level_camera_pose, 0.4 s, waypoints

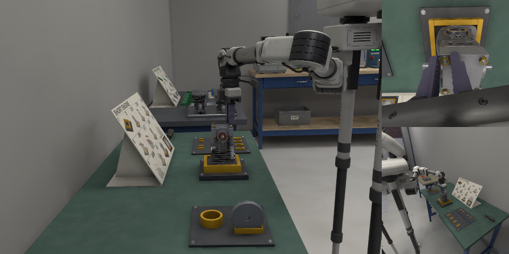R 132 282 1247, -1 100 0, 16 0 -99, 16. Base. Camera 1290, -1 23 97, 100 4 0
R533571562499600500516500401016 B500500500

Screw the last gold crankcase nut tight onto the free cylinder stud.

R533571562499600500516500401009
